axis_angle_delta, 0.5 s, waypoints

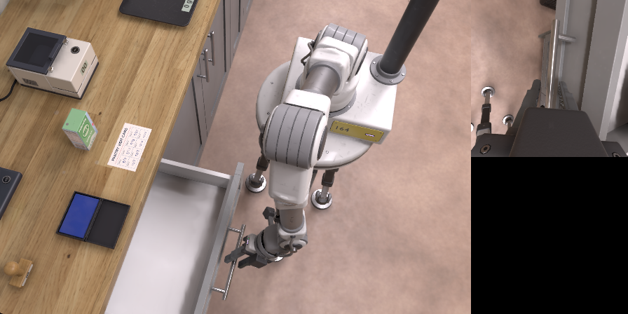R 433 -118 798, 20 -46 -86, -1 -88 47, 30. Camera 672 -64 1952, -41 -10 -91, -26 97 1

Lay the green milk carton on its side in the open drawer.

position: -1.7 0.7 9.1; rotation: 0.05 -0.42 -0.90 10.4
